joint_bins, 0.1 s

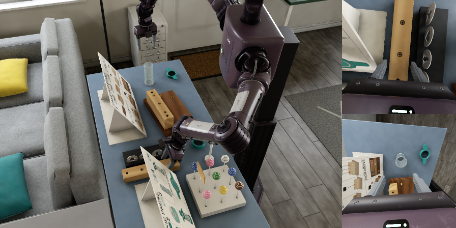R joints 126 59 -129 103 -79 16 19, 467 -336 270, 0 0 -100, -94 -35 0, 72. L joints 78 63 -120 116 -39 -40 141, 414 267 41, 37 7 -93, 20 -98 0, 62. Torso joints 867. Base. Camera 495 1140 1257, -8 -69 -71, -100 10 2

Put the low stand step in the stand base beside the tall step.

128 128 128 128 128 128 128 166 126 126 128 124 131 129 126 143 128 128 128 128
